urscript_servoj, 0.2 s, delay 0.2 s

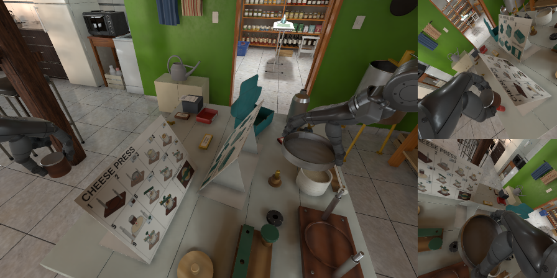R joints 68 72 -43 115 89 -79 9, 420 -298 348, -1 0 -100, 85 52 0, 96, tips 15 -23 117, 21 117 118, 4 116 119, -12 111 120, -29 108 100. L joints 119 77 -100 116 97 -67 10, 416 303 359, 0 0 -100, -87 50 0, 37, tips 15 -21 125, 24 -73 125, 6 -73 125, -10 -43 56, -22 -42 51. Torso joints 360. Base. Camera 79 -8 665, 78 -8 -62, -10 -99 0
servoj([1.1835, 1.2585, -0.7549, 2.0097, 1.5531, -1.3841, 0.1571]) # right
rq_move(0) # right
set_thumb([0.015, -0.023, 0.117]) # right
set_index([0.021, 0.117, 0.118]) # right
set_middle([0.004, 0.116, 0.119]) # right
set_ring([-0.012, 0.111, 0.120]) # right
set_little([-0.029, 0.108, 0.100]) # right
servoj([2.0762, 1.3495, -1.7526, 2.0221, 1.6924, -1.1614, 0.1768]) # left
rq_move(158) # left
set_thumb([0.015, -0.021, 0.125]) # left
set_index([0.024, -0.073, 0.125]) # left
set_middle([0.006, -0.073, 0.125]) # left
set_ring([-0.010, -0.043, 0.056]) # left
set_little([-0.022, -0.042, 0.051]) # left
set_torso([0.360])
set_base([0.000, 0.000, 0.0000])

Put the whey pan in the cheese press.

servoj([1.0436, 1.3981, -0.7567, 2.0542, 1.6202, -1.2132, 0.0056]) # right
set_thumb([0.013, -0.003, 0.123]) # right
set_index([0.020, 0.105, 0.122]) # right
set_middle([0.005, 0.109, 0.122]) # right
set_ring([-0.011, 0.104, 0.122]) # right
servoj([2.0771, 1.3496, -1.7521, 2.0230, 1.6925, -1.1621, 0.1776]) # left
rq_move(197) # left
set_thumb([0.016, -0.037, 0.121]) # left
set_index([0.023, -0.063, 0.123]) # left
set_middle([0.006, -0.067, 0.124]) # left
set_ring([-0.010, -0.042, 0.056]) # left
set_little([-0.021, -0.042, 0.051]) # left
set_base([0.000, 0.000, 0.0001])
